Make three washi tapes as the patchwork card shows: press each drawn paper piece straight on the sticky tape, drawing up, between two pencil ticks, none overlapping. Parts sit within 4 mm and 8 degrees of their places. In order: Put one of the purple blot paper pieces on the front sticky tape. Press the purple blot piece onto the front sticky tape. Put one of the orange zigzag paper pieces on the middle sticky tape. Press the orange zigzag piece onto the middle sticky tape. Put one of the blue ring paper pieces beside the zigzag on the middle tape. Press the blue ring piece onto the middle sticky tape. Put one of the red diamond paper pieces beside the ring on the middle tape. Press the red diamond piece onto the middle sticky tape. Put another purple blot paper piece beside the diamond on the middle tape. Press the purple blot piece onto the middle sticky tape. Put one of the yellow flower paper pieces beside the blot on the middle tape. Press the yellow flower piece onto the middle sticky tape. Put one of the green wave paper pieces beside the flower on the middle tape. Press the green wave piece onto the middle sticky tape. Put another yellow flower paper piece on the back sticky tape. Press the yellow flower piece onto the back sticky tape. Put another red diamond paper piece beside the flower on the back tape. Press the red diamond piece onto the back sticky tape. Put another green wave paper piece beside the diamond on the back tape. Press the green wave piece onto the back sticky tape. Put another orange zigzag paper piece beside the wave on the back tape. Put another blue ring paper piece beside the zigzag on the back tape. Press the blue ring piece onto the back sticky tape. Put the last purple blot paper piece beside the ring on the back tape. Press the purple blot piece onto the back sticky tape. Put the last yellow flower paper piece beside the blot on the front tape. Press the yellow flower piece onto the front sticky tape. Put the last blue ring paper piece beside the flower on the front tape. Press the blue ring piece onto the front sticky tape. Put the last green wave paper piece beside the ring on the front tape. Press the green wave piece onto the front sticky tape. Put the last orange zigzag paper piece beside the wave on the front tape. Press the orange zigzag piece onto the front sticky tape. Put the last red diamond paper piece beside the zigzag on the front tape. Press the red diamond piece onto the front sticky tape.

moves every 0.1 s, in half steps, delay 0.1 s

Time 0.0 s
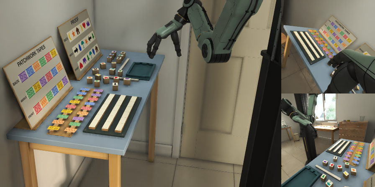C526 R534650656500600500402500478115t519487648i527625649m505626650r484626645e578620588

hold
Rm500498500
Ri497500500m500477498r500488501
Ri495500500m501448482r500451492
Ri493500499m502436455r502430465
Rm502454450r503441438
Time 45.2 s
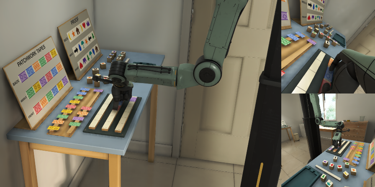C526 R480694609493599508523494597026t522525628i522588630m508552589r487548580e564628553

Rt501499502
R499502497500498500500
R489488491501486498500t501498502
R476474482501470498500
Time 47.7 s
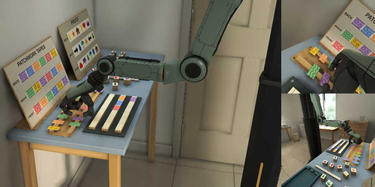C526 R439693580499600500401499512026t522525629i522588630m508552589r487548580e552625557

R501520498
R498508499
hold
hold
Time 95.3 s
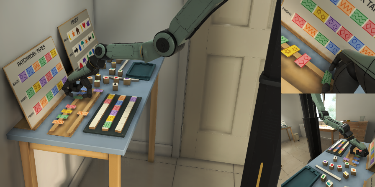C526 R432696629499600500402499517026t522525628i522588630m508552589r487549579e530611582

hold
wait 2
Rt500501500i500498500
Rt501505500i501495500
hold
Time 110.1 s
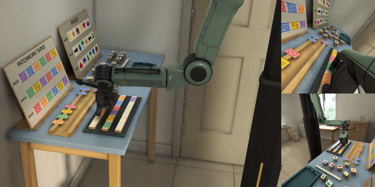C526 R463693592485599506522497597027t522524628i522588630m508552586r487549577e554626551

R500500500500498500500t500501500i500499500
R500494500501486498500t501505500i501495500r500500501
R500490500501472498500
R500490500501452496500t500501500i500499500
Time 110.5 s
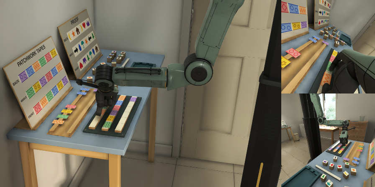C526 R463692592485599506520497598026t522525628i522588630m508552589r487548579e555626551

R499492502502436494500i500500501
R499494502504434493500t500501500i500499500
R500498500503438495500t501506499i501492498m500500498r500500498
R498500499503440495500t500500501i500499500m500500501r500500501
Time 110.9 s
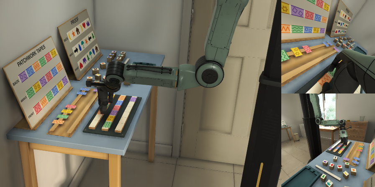C526 R463690592488599502481496598022t522527628i523585631m508552589r487548580e566628551

R498500499502442497500t500501500i500499500m500500501r500500501
R499500502502448497500t500499501i500503501r500500501
R499500502502452497500
R498502499501452496500i500501500
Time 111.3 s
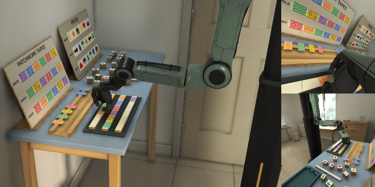C526 R462690591492600500440496580018t522530629i523582630m508552590r487548580e573629550

R498502499501450496500
R500504500503452495500
R500504500503452495500
R498504499501454496500
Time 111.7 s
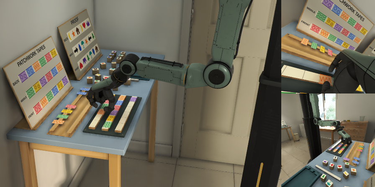C526 R462691591497600499413498549018t522530629i523583630m508552590r487548580e573629551

R497506501501460496500
R499510502501470498500
R500506500500484500500
hold
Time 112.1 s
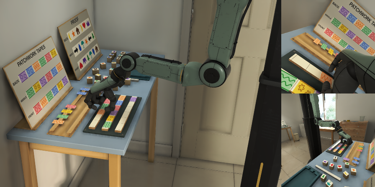C526 R462692591500600500402500521018t522530629i523583630m508552590r487548580e570628553

hold
hold
R500508500
R501514498
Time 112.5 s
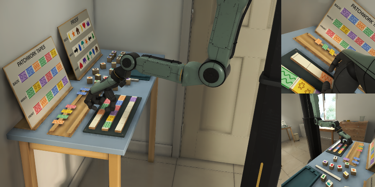C526 R462692591500600500402500519018t522530629i523583630m508552590r487548580e570628553

R501512498
R500506500
R500504500
hold
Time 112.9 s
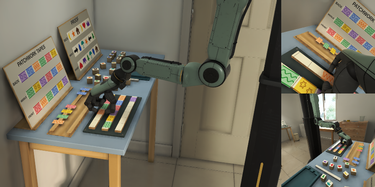C526 R462695591500600500402500519018t522530629i523583630m508552590r487548580e570628553

hold
hold
Rt500504500i500497501
Rt500507500i501494501
Rt500510499i501491500
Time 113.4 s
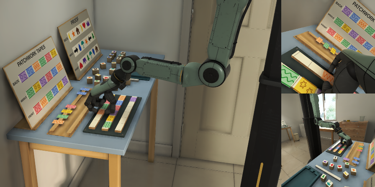C526 R462695591500600500402500519016t523532629i523581631m508552590r487548580e570628553

Ri501494500
Rt500497500i500499500
Rt500496499i500498499m500500498r500500498
R500502500m500500497r500500497
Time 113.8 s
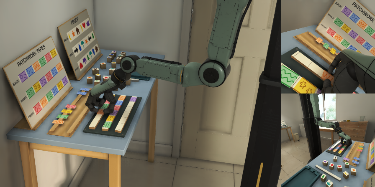C526 R462695591500600500402500519010t522536629i524577631m508552590r487548580e570628553

Rm500500496r500500496
Ri500499499m500500496
Rr500501498
Rm500500498r500501498
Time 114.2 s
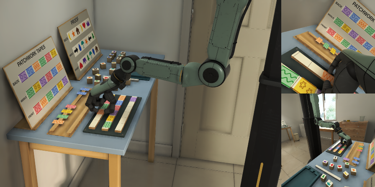C526 R462695591500600500402500519012t522533628i524576630m508552585r487549576e570628553

R500500500t500501500i500498500
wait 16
R500498500
R500496500
R500494500t500501500i500498499
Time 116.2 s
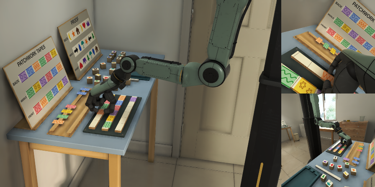C526 R462695591500600500402500519011t522534628i524575631m508552584r487549574e570628553

R500492500
R500494500i500498500
Rt500501500i500498500
hold
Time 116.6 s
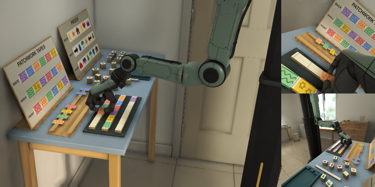C526 R462694591500600500402500519010t522534628i524574630m508552584r487549574e570628553

Rt500502499i500498499
R500498500500502500500
R499500504500512500500i500497499
R499502509500520500500
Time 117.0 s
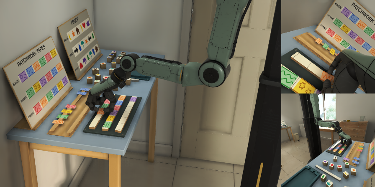C526 R462693591500600500402500520009t522535629i524574631m508552584r487549574e570628553

R500506507501514498500
R501508503
hold
hold
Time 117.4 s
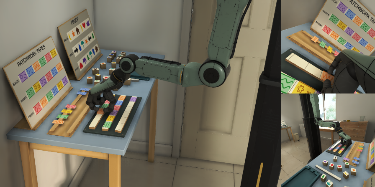C526 R462694592501600500404501529009t522535629i524574631m508552584r487549574e570628553

hold
Rt500501500i500499500
Rt499500500i500499500
Rt500499500i500501500
hold
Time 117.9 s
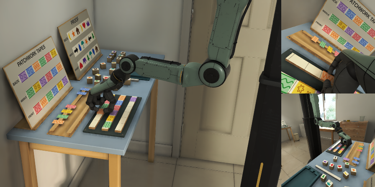C526 R462694592500600500404500529009t522535629i524574631m508552584r487549574e570628553

Rt501498500i500502500
Rt500498500i499503500
Rt500495500i499507500
Rt500495500i499511501m500500503r500499503
Rt500497500i499510501m500500504r500499504
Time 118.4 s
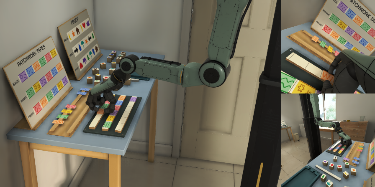C526 R462695592501600500404501529014t522532629i523577630m508552584r487549574e570628553

R500500500t499500500i499503500m500500505r500499504
Rt500501500i500499500r500500503
Ri500497500
R500496500
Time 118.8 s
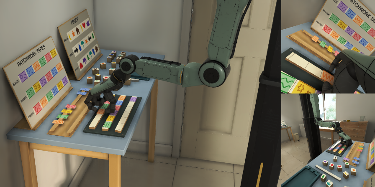C526 R462695592501600500404501529021t522529629i522585631m508552588r487548578e570628553

R500488500
R500488500
hold
hold
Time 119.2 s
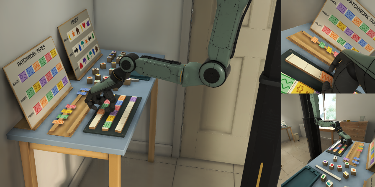C526 R462693592501600500404500529019t522529629i523583631m508552589r487549579e570628553

R500500500
hold
R485498505496502507500t500496500i500504500
R459498511490502515500t500495500i500505500
R455500514489500517500
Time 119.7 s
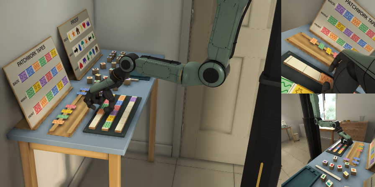C526 R460693593497600498405498530022t522528629i523585631m508552589r487549579e570628553

R476504508
R494508501
R501510498
R501510498
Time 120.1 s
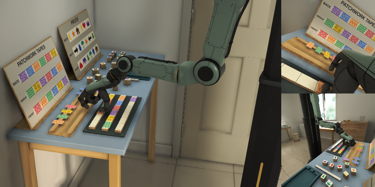C526 R454694594491599494405494530026t522525629i523588631m508552589r487549579e566628555

hold
hold
R492488519
R483470541501498498500
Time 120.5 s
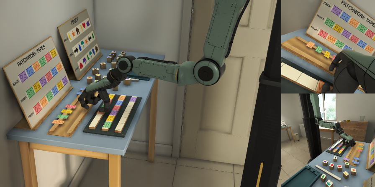C526 R454694594492599494405494530026t522525628i523588631m508552589r487549579e565628555

R468468570502496497500
R460480594503494495500
R452490610505494496500
R449498615506494494500
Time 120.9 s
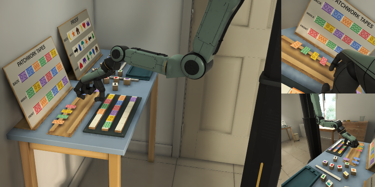C526 R447689611494600495404496526026t522525629i523588631m508552589r487549579e555625563

R455506602506494494500
R463508586505494496500
R469512573506496499500
R473514559506498499500
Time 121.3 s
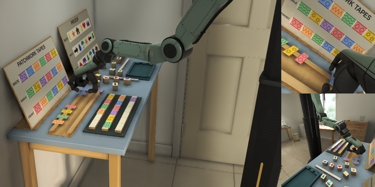C526 R438690633498600498402499522026t522525629i523588631m508552589r487549580e538616579

R483516541
R491510521
hold
hold
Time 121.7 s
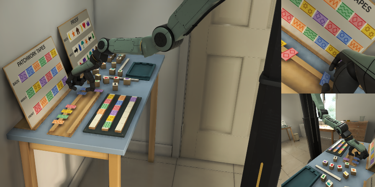C526 R434693641499600500402499521026t522525629i523588631m508552589r487549580e529608588

hold
hold
R500514500
R500526500
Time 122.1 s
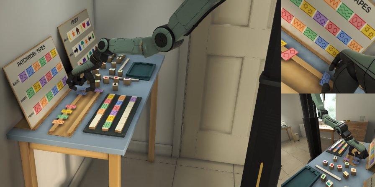C526 R434693641499600500402499521026t522525629i523588631m508552589r487549580e529608588

R498520499
R498508499
R500502500
hold
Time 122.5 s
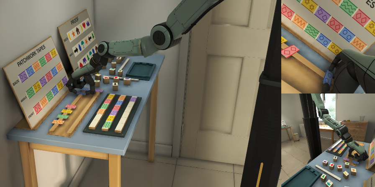C526 R434697640499600500402499521026t522525629i523588631m508552589r487549580e528607589

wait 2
Rt500502500i500498500
Rt500505500i500495500
Rt500505500i500495500
Rt500504500i500495500
Rt500500499i500499499
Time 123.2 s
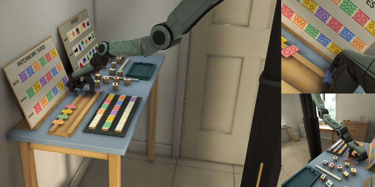C526 R434697641499600500402499521021t522528629i523584631m508552589r487549580e528607589

Ri500499499m500500497r500500497
hold
R500500500m500500496r500500497
R500498500r500501497
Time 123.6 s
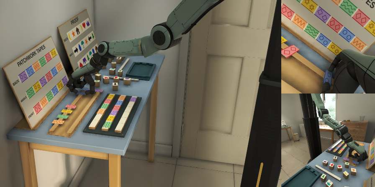C526 R434697641499600500402499521022t522527628i523584630m508552588r487549578e528607589

R500496500
R501492498500502500500
R504484486499510502500
R510478473499518502500
